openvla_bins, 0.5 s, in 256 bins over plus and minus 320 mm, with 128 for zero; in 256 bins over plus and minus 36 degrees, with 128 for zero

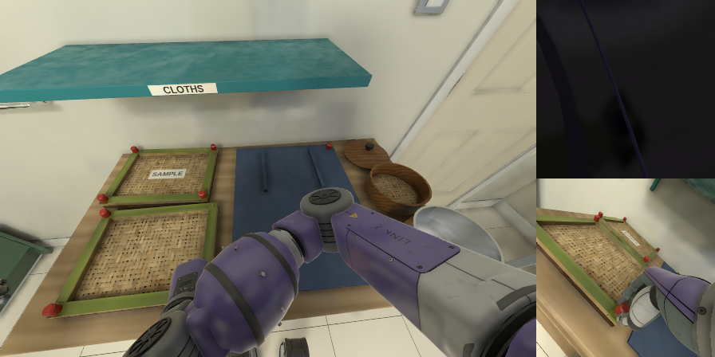R -150 244 388, 0 65 76, -34 -72 61, 14, tips 14 31 124, 24 59 126, 6 60 125, -10 43 56. L -493 240 292, 24 42 88, -65 74 -17, 92, tips 15 7 125, 21 -100 126, 4 -100 125, -12 -101 122. Base. Head -5 50. Camera 515, 0 -64 -77

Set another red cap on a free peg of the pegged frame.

128 130 131 128 128 128 2 128 128 128 128 128 128 128 129 128 128 128 128 128 128 128 128 128 128 245 128 128 128 128 128 128 128 128 128 128 128 128 128 128 128 128 128
